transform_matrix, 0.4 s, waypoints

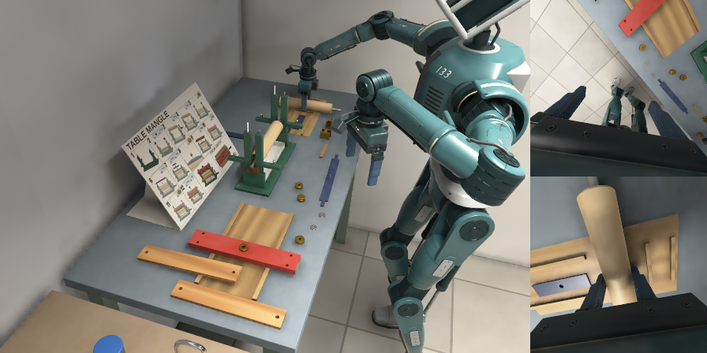R 452 -522 26, -1 0 -100, -26 -97 0, 44. L 337 291 305, 1 0 -100, 34 -94 0, 110. Base. Camera 504 1197 952, 5 -79 -61, -100 -7 0
right matrix: 0.966 -0.260 -0.005 0.452 -0.260 -0.966 -0.003 -0.522 -0.004 0.005 -1.000 0.026; gripper: 0.044
left matrix: 0.941 0.339 0.008 0.337 0.339 -0.941 0.002 0.291 0.008 0.001 -1.000 0.305; gripper: 0.110
base: 0.000 0.000 0.000

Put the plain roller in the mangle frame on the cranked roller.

right matrix: 0.966 -0.260 -0.005 0.452 -0.260 -0.966 -0.003 -0.521 -0.004 0.004 -1.000 0.050; gripper: 0.033
left matrix: 0.941 0.339 0.007 0.337 0.339 -0.941 0.002 0.291 0.008 0.001 -1.000 0.305
